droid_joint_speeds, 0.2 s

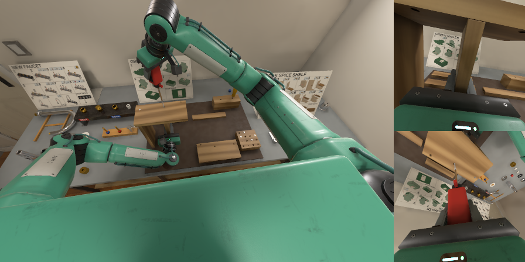R joints 72 9 -55 101 58 -97 31, 595 90 455, 36 37 -86, -71 71 1, 42. L joints 56 25 -117 102 -44 -97 -62, 560 85 152, 100 0 4, 0 -100 -1, 18. Torso joints 847. Base. Head -9 58. Camera 125 -9 762, 52 -8 -85, -15 -99 0

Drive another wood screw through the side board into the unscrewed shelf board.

[-0.02, 0.00, -0.01, 0.01, -0.01, 0.01, 0.00, 0.71, 0.00, 0.00, 0.00, 0.00, 0.00, 0.00, 0.00, 1.00, 0.000, 0.000, 0.000, 0.00, 0.00, 0.00]
